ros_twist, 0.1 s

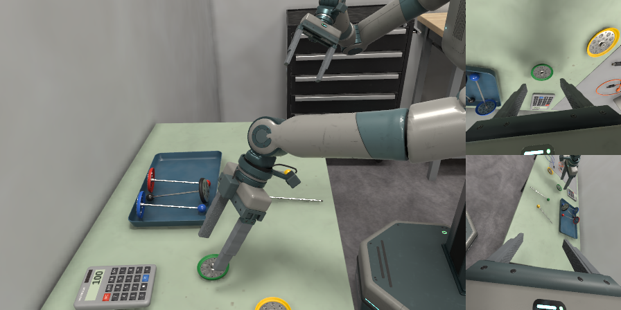R 535 -18 210, 32 67 -67, 85 12 52, 105. L 690 625 59, 45 28 -85, -53 85 0, 89. Camera 508 1147 609, 20 -83 -52, -98 -19 -7

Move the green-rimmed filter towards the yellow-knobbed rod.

right_twist: {linear: {x: 0.000, y: 0.000, z: 0.000}, angular: {x: 0.00, y: 0.00, z: 0.00}}
right_gripper: {position: 0.105}
left_twist: {linear: {x: 0.000, y: 0.002, z: -0.034}, angular: {x: 0.00, y: 0.00, z: 0.00}}
left_gripper: {position: 0.089}
